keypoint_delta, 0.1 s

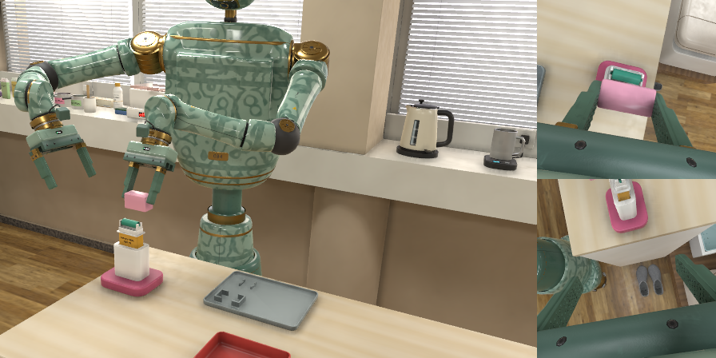R -448 338 1076, 45 87 -20, -41 0 -91, 110. L -275 357 1019, -19 87 -45, -92 0 39, 57. Base. Camera 563, 2 28 96, 100 -6 0

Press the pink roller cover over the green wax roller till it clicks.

R500501500 L500500500509500496491500504 B500500500
